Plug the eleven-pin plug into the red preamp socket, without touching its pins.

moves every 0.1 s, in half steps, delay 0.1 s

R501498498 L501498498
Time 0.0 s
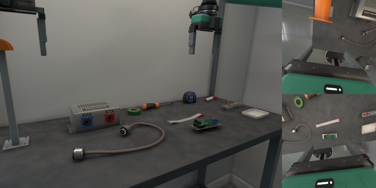C514 R556504421500600500587500549110e644461390 L432505341501600500587500550110e409462252

R489504491501490498500
R471512482503474499500
R458518476503464497500
R454520475503462497500
R454522475503464497500
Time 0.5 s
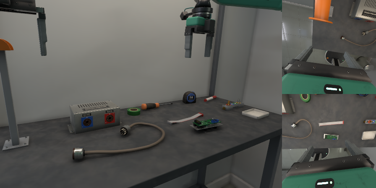C514 R549507418502600501575498566110e639462391 L432505341501600499587500550110e409462252

R456522476503464497500
R456520476503462497500
R458520476503462497500e457504506
R456522476503464499500e457500504
R456524476504464500500
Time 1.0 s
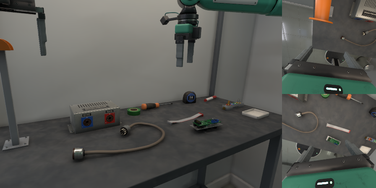C514 R538513412504600505550494586110e628464394 L432505341501600499587500550110e409462252

R457524478504462500500 L503498499
R457522478504462500460
R457526478504464500460
R457526478504464500460
R457526478504462500467
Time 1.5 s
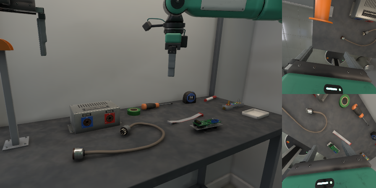C514 R524521406502599510513490599073e617466394 L432505341501600500587500550110e409462252

R459528479504462500500
R458528481504464502500
R458530481506464502500e462514498
R458532481506462502500e465510497
R460532482504462502500
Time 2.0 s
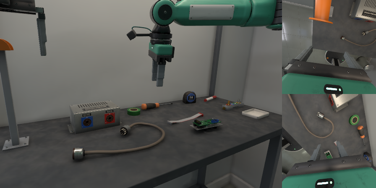C514 R511530401497599514477486596051e607470394 L432505341501600500587500550110e409462252

R462532482504464502500
R461534484505462504500
R463536485503464503500
R463540485503464503500
R464540488505462504500
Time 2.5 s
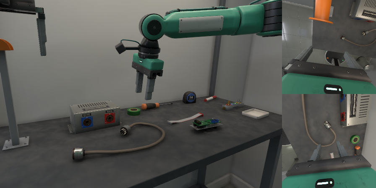C514 R500540396490598515445482582051e599475393 L432505341501600500587500550110e409463252

R468542489505462504500
R471544491503464503500
R474548494503462503500e477524493
R476548497503462503500
R481548499502464505500
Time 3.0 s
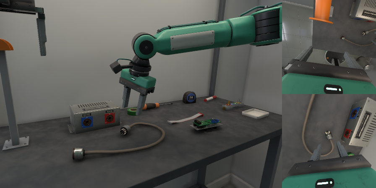C514 R491553394482598513420478556051e593481391 L432505341501600500587500550110e409463252

R490538498502472505500
R496516498501488503500
hold
R503496499
hold
hold
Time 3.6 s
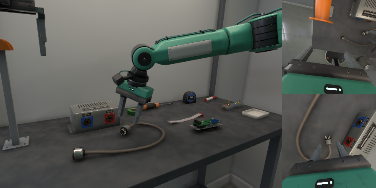C514 R488559394478597511413476543051e592486391 L432505341501600500587500550110e409463252

hold
R505496498
hold
hold
R502500501500500500488
R499518502
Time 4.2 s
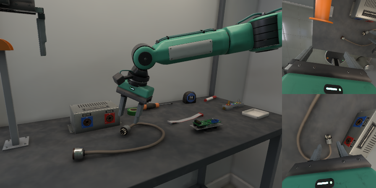C514 R488559394478597511413476543051e592486391 L432505341501600500587500550110e409463252

R497538503
R494544504
R494538504
R497528503
R500518500
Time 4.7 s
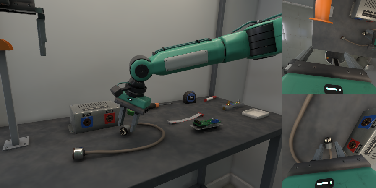C514 R487569395479597511413476543039e589491389 L432505341501600500587500550110e409463252

R500508500
R500504500
hold
hold
R504498500500500500461
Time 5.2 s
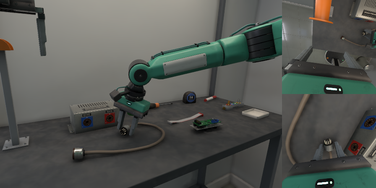C514 R486572395478597511413476543039e588493388 L432505341501600500587500550110e409463252

hold
hold
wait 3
R502486496496514494500e480488496
R502474494491526485500
R500472494488530482500
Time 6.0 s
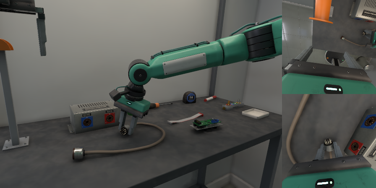C514 R486571395481598510414478547030e587492388 L432505341501600500587500550110e409463252

R500476494488532482500
R502478496488532482500
R502478496485530483500
R500480494484530485500
R500482496484532485500
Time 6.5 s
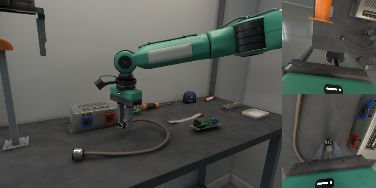C514 R486565394498600502428497570030e577489385 L432505341501600500587500550110e409462252

R500486496484532487500
R500488496483530489500
R502488496483530489500
R500488496480532490500
R500490496480532492500e473504482
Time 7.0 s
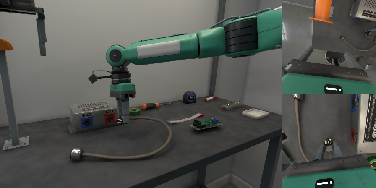C514 R485562394509598485452517586030e570490381 L432505341501600500587500550110e409462252

R500492496480530492500
R499492497481530494500
R499494497480530496500
R496494498479530498500
R496496498477532497500
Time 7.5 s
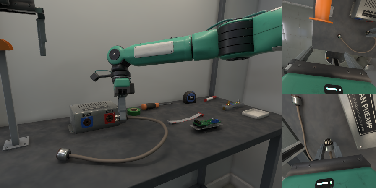C514 R484560393507592462484539591030e565493378 L432505341501600500587500550110e409462252

R498498499477532497500
R498498499478530500500
R496496498480530503500
R496498498480530503500
R498500499479530504500
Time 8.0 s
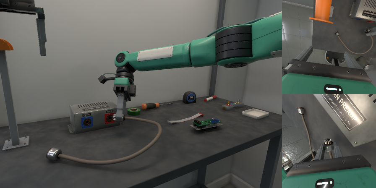C514 R482559393493582443511557581030e564497376 L432505341501600500587500550110e409462252

R497500501478532506500
R496500500480532507500
R496500500479530509500
R497502503479530509500e526524504
R494504504480532511500
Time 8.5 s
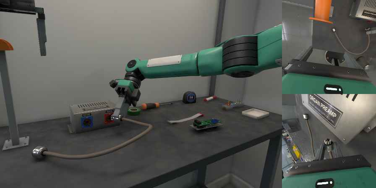C514 R480560394471569433528573562030e571504378 L432505341501600500587500550110e409462252

R494504504482532512500
R494504504482530512500
R494502504483530515500
R494504504483532515500
R495506507485532516500
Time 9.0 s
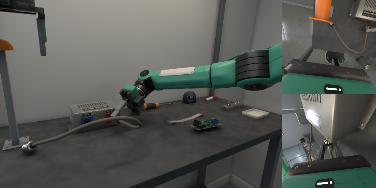C514 R477562395444552435534585540030e583514379 L432505341501600500587500550110e409462252

R493506508484532517500e537538489
R493506508486532518500
R494506509489528517500
R496502505494516510500
R499498502498506504500
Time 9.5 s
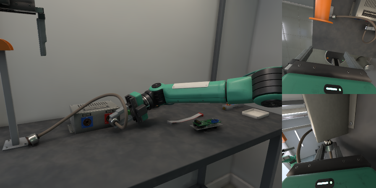C514 R474564398421534450529594518030e595525376 L432505341501600500587500550110e409462252

R500496500
hold
hold
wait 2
R502498501
R500500504497500501500
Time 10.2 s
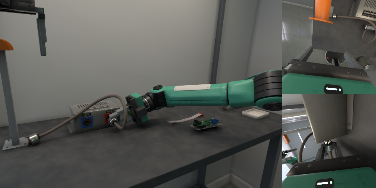C514 R474565399419533452528595517030e596526376 L432505341501600500587500550110e409462252

R500500506
R499500508497500501500
R497498507
R498498506
R500496506500502500500
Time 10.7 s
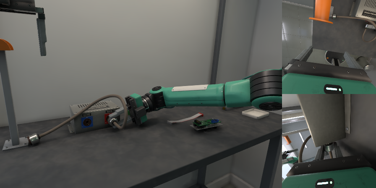C514 R473565401419531451527595515030e592526375 L432505341501600500587500550110e409462252

R500496506
R498498506
R498498506
R497498507
R495498511
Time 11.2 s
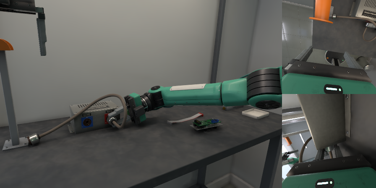C514 R472565402419531451528595515030e589525375 L432505341501600500587500550110e409462252

R495498513
R494498515
R491498516
R502498501500502500500
R503498499
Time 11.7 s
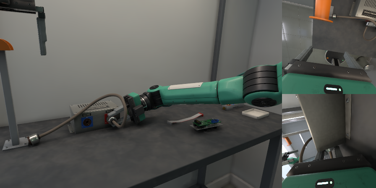C514 R472565403420532450528595515030e585523375 L432504340501600500587500550110e410462252

R503498499499502502500
hold
hold
hold
R499498502501506503510
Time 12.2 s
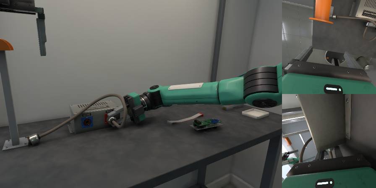C514 R471565403419532450528595515030e587524375 L432505341501600500587500550110e409462252

R499498502501506503507
R502498501499504502500
R504498495499504502500
R513498484503510503500
R521496476506516502500
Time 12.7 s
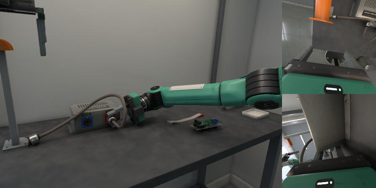C514 R471565403417531453527595514037e589526375 L432505341501600500587500550110e409462252

R524496473504512502500
R521496474
R511498483
hold
hold
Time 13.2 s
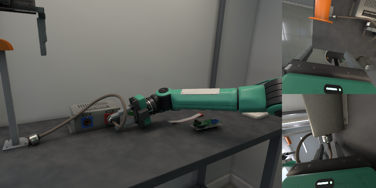C514 R475565398413531461527595515037e603531374 L432505341501600500587500550110e409462252

R503498499
R504498500499500502481
hold
R503498499500500500500
hold
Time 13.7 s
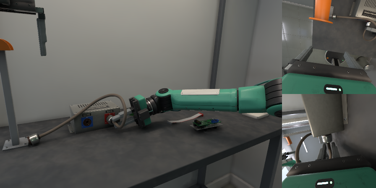C514 R475565398413530461527595514018e603531374 L432505341501600500587500550110e409462252

hold
hold
R500498504
R495498513
R492496520
R489494528
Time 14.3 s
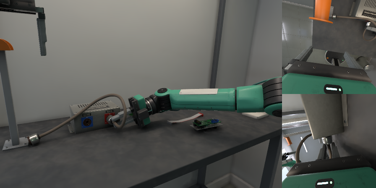C514 R475565399414531460527595514018e602531374 L432505341501600500587500550110e409462252

R488494534
R489494537
R488494534
R488494534
hold
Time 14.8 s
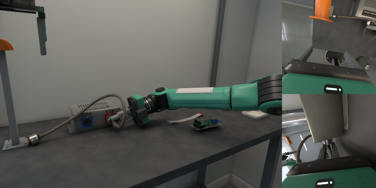C514 R474565400415531456527595515018e596529374 L433504341501600500587500550110e410462253

R488494536
hold
R487494538
R488494536
hold
